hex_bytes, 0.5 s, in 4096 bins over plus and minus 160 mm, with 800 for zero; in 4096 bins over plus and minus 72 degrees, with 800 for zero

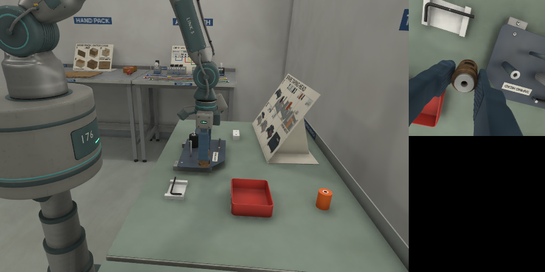R 7 379 782, -1 100 1, 9 -1 100, 35. Base. Camera 1324, 1 38 92, 100 -1 0

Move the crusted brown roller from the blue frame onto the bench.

7A8753975800800800B94800800800
